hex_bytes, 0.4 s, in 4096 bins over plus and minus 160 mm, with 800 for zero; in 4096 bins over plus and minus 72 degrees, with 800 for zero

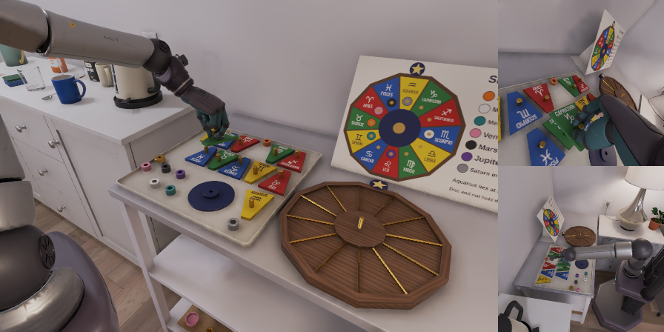R -107 358 718, 2 100 2, 99 -1 -13, 3, tips 15 38 124, 24 55 126, 6 57 125, -10 41 60, -22 41 54. Base. Camera 462, -1 55 84, 100 3 0

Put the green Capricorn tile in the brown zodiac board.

5D1D158087E38228A0FFF800800800800800800800800800800800800800800800800800800
